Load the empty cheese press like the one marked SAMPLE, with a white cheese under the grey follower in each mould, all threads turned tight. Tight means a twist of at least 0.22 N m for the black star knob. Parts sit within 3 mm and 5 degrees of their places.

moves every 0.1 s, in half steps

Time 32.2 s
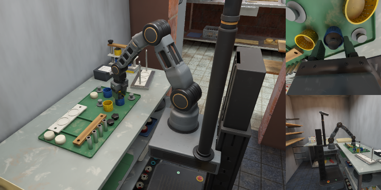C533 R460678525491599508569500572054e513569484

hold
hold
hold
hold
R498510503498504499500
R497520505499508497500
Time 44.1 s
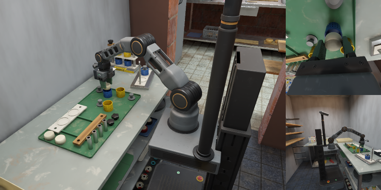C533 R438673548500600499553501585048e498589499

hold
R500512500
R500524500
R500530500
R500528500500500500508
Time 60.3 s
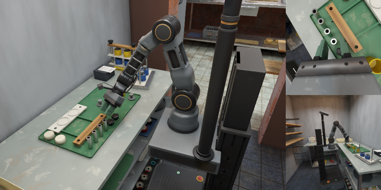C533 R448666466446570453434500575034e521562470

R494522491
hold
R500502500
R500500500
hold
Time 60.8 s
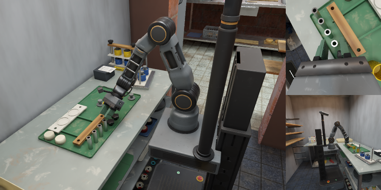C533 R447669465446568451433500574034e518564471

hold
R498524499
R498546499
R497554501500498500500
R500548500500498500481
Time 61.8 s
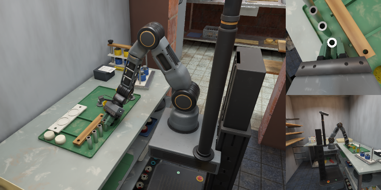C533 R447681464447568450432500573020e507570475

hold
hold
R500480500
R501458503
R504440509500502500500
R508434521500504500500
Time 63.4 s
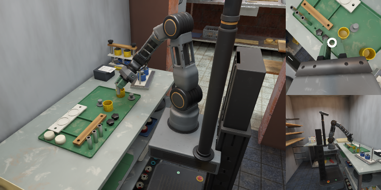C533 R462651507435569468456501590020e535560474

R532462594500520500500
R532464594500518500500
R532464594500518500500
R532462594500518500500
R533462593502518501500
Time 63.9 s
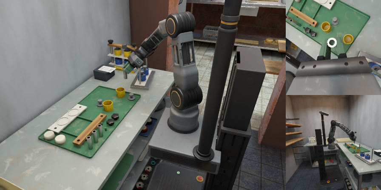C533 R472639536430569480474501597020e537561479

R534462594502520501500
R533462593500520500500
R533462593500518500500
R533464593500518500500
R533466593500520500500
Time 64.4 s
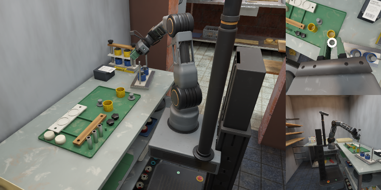C533 R481629561428569493491501600020e538564489

R533472595502520501500
R537480597502520501500
R536490599500520500500
R536494599500520500500
R536496599502520501500
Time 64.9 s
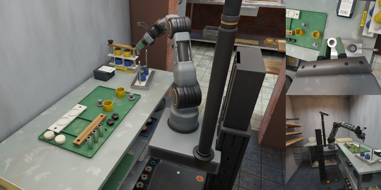C533 R491624588428569507510501600020e539571503

R537496600502520501500
R535496601502520501500
R536498599502520501500
R533500588500518500500
R527504575500516500500
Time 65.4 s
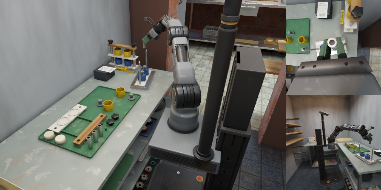C533 R501623615430569519528501596020e542587521

R517516553502512501500
R509524531502506501500
R503518514
R500510504500502500500
hold
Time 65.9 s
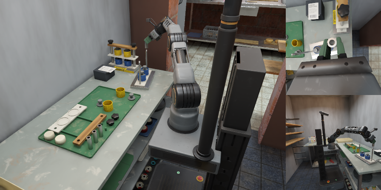C533 R504628623431569524533501594020e542596527

hold
R500500500
hold
R500502500
R500512500
R500526500
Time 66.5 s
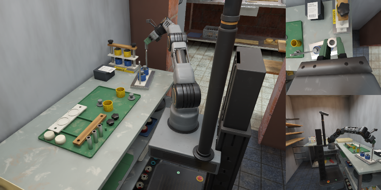C533 R503630623432569524534500594020e542596526

R500532500
R500534500
R500546500
R500562500
R500572500
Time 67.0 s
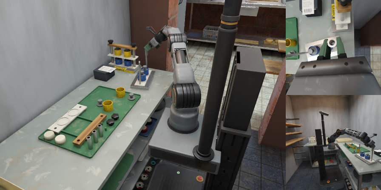C533 R503643623431569524534501594020e542597527

R500576500
R500578500
R500578500
R500576500
R500574500
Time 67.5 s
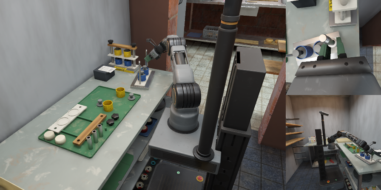C533 R503663623431569524533500594020e542603530

R500564500
R500548500500500500510
R500528500500500500509
R500510500
R500500500
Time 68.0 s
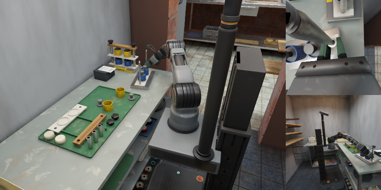C533 R503674623431569524533501594022e542608533

hold
hold
hold
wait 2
R500478500
R500452500
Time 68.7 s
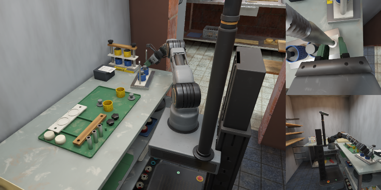C533 R503671623431569524533500594029e542608532

R500424500
R500406500
R500396500
R499396497
R499406497499500497500
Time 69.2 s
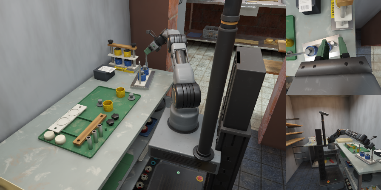C533 R503645623432569524534500594029e542598528

R499418495499500495500
R496444488496502491500
R495470481493504484505
R492486471492504479500
R490496463491504473500
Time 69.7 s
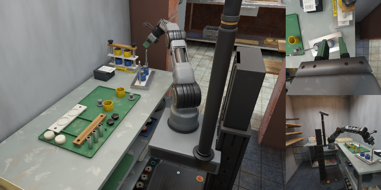C533 R502634618443579522536500593030e540591523

R489502456487506468500
R486504449485508467500
R483504443485508467500
R481504435485508467500
R479504424485510467500
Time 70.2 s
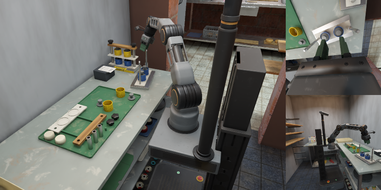C533 R498635604469594514543500590034e533582515

R474504412484512469500
R469504404484514472500
R467504400487514476500
R465504399488514481500
R465504399489516487500
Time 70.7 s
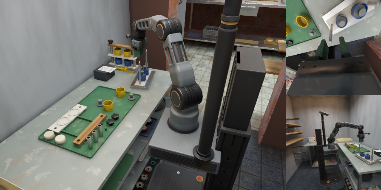C533 R490636578494600505554499584034e528571500

R463506400491516492500
R462510402494514494500
R462516402495514497500
R462518402497514498500
R462520402498514499500
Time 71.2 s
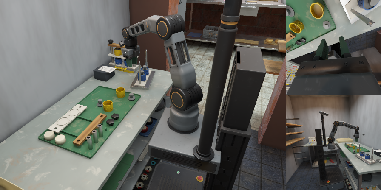C533 R479640548501600501566499575034e528564485

R462520402497514501500
R462520402497516501500
R462520404499516502500
R462520404499514502500
R461520403499514502500
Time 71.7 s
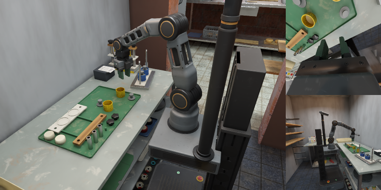C533 R469645521500600501576499565034e529561474

R461520403500514500500
R462522404498514499500
R462522404499514502500
R462520404501514503500
R461520403501516503500
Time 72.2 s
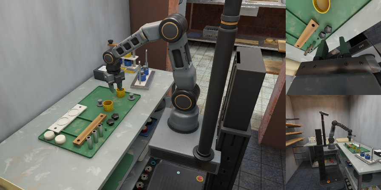C533 R459651495500600502585499553034e528560467

R461520403502516504500
R460522405505514503500
R460520405507514504500
R458520404512514507500
R458520407515514509500
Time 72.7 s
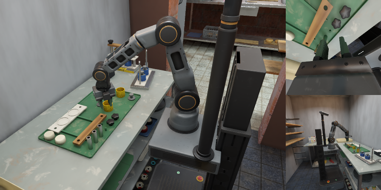C533 R449657468496599511591499541034e523561461

R459520409522514511500
R460520412526514511500
R465516420529514513500
R467514431532512513500
R473512441535510512500
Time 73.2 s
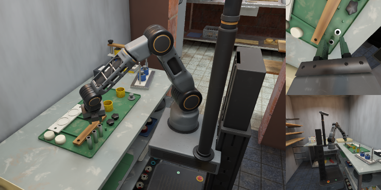C533 R439661447489591539595499530034e512566449

R476510448535510512500
R479508454533508511500
R481508462533508508500
R484510469528506508500
R488514474525504506500
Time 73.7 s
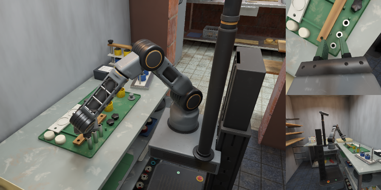C533 R434664435485574565597500523034e502575436

R493520481520502505500
R496526488514502504500
R498518496
R498508499
R500502500500500500500
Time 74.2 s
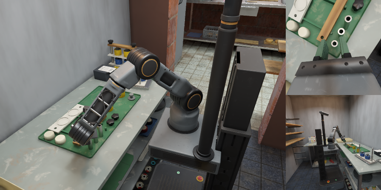C533 R433668433484568571598500522034e498581431

hold
hold
hold
R501522503
R501546503
R499554502
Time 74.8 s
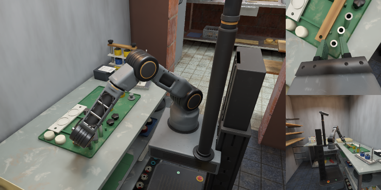C533 R433673433484568572598500522034e496583430

R500548500500500500481
R500532500
R500516500
hold
hold
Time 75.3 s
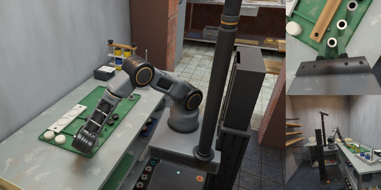C533 R433681434484568572598500521021e493587428

hold
hold
hold
R500478500
R500454500
R502426504
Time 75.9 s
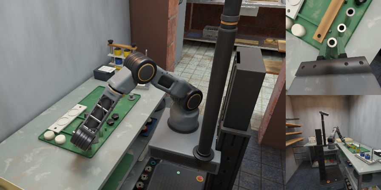C533 R433674434484568571598500522021e495585429

R504410509
R509414520
R514432534
R523452558501502498500
R532466578501504498500
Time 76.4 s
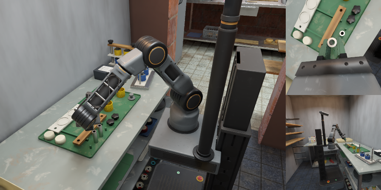C533 R437655444485568572598500521021e505573438

R539472589
R540476592500502500500
R539476594500504500500
R539476594
R542476593502504501500
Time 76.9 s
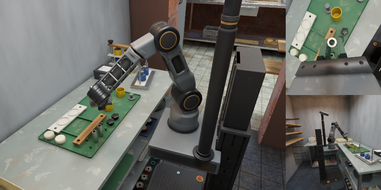C533 R448649470487568572598500518021e518563450

R542476593
R539474594500502500500
R539474594500504500500
R542476593
R540476592
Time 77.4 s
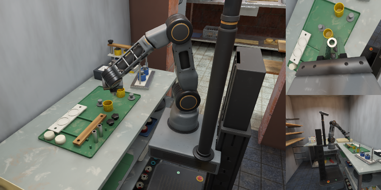C533 R458643493489569572599500516021e532559459

R539474594501502498500
R539474594501504498500
R539476594502504501500
R539474594
R539474594500502500500
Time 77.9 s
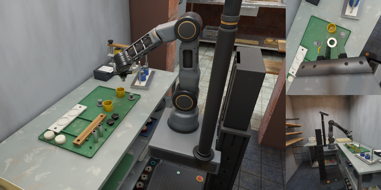C533 R470636522490568572599500513021e542557461

R538474596500504500500
R538474596
R539474594503504499500
R539474594
R538474596500502500500
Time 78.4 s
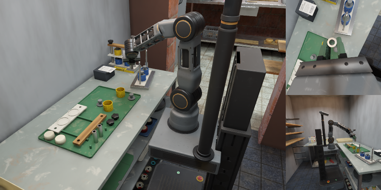C533 R481629548493568573599499511021e543558462

R538474596500502500500
R539476594500504500500
R536478587
R530486577502502501500
R519502556
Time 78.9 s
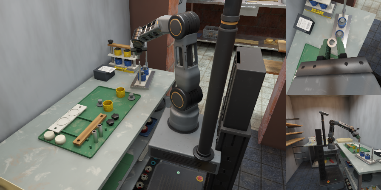C533 R491625571494569573600500508021e539558469

R510518534
R502516515
R501508505
hold
hold
hold
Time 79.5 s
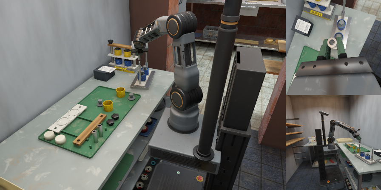C533 R492628574494568573600500508021e537559473

R498512499
R498526499
R498532499
R501536498
R501548498
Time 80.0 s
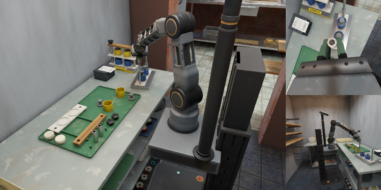C533 R491634573494568573600500508021e536560475

R500562500
R499572502
R500576500
R500578500
R500578500
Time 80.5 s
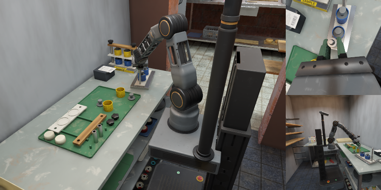C533 R491652574494568573600500508021e529564485

R500576500
R500572500
R500562500
R498550499500500500510
R500528500500502500508
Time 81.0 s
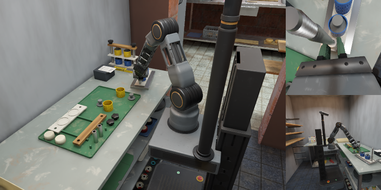C533 R491672574494568573600500508021e522570495

R500512500
hold
hold
hold
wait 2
R500478500
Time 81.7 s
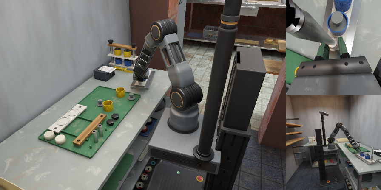C533 R491674574495568573600500508029e522571496

R498454499
R498426499
R500406500
R502396501
R500398500
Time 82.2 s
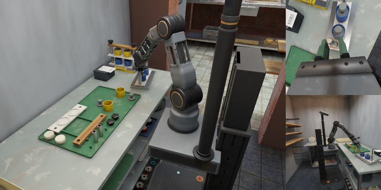C533 R491653574495568573600500507029e530563484

R498406499
R495418497498500499500
R482444487496502500500
R467472473491506499540
R447502456487508499540
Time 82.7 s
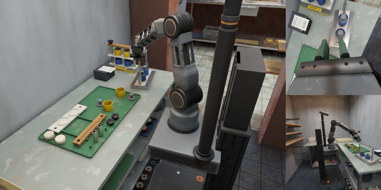C533 R487635570496571570600500505029e534560475

R431524444484510500540
R424536440482512499540
R424540437481512500540
R424540437481512500540
R424538437480510502537
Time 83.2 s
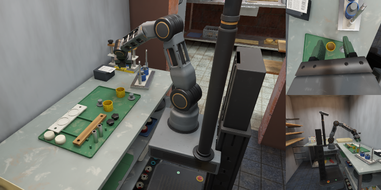C533 R467643554504581558600499494056e524563477

R423538439482510503500
R424538440482512503500
R424538437480512502500
R424538437482510503500
R424538437481510505500
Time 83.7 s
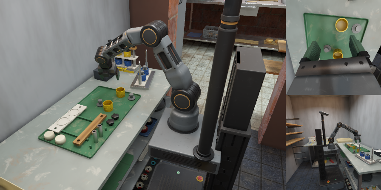C533 R446654536508590542599499484084e509570479

R424538437481512505500
R421538438481512505500
R421538438482510506500
R424538437482510506500
R424536437482512506500
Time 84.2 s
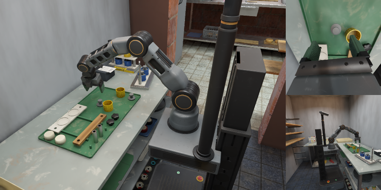C533 R425664518508597525596499473084e494581479

R421536438481512507500
R421536438481510507500
R423536439481510507500
R423538439483512508500
R430538446486510508500
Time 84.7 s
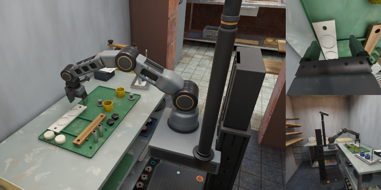C533 R406673502504599509593499464084e480598476

R439538454487508506500
R459536471490506505500
R477536484
R491522495499502502500
R497510501
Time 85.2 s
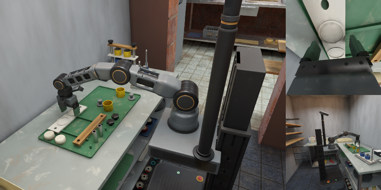C533 R394684493501600500591499458084e473612475

hold
hold
hold
R501516503
R501530503499500502480
